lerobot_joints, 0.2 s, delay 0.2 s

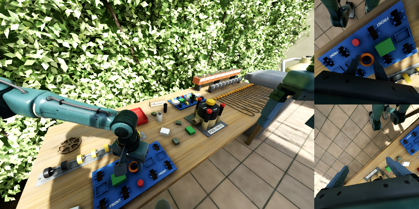R joints 136 70 -101 116 -61 111 -130, 330 -312 286, 0 0 -100, 0 100 0, 110. L joints 104 35 -110 127 93 -74 77, 329 102 54, -1 0 -100, 21 98 0, 41. Torso joints 291. Base. Camera 119 4 461, 85 4 -53, 5 -100 0
{"right_j1.pos": 136.2, "right_j2.pos": 69.7, "right_j3.pos": -101.4, "right_j4.pos": 115.7, "right_j5.pos": -60.7, "right_j6.pos": 111.4, "right_j7.pos": -129.8, "right_grip.pos": 100, "left_j1.pos": 104.5, "left_j2.pos": 34.6, "left_j3.pos": -110.2, "left_j4.pos": 126.7, "left_j5.pos": 93.2, "left_j6.pos": -73.7, "left_j7.pos": 77.4, "left_grip.pos": 37, "t1.pos": 291.4, "forward.pos": 0.0, "left.pos": 0.0, "turn_left.pos": 0.0}

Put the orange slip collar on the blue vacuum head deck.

{"right_j1.pos": 136.1, "right_j2.pos": 69.8, "right_j3.pos": -101.4, "right_j4.pos": 115.9, "right_j5.pos": -60.8, "right_j6.pos": 111.3, "right_j7.pos": -129.8, "right_grip.pos": 100, "left_j1.pos": 103.8, "left_j2.pos": 33.9, "left_j3.pos": -111.7, "left_j4.pos": 126.3, "left_j5.pos": 91.7, "left_j6.pos": -72.3, "left_j7.pos": 77.8, "left_grip.pos": 28, "t1.pos": 292.7, "forward.pos": -0.2, "left.pos": 0.0, "turn_left.pos": 0.0}
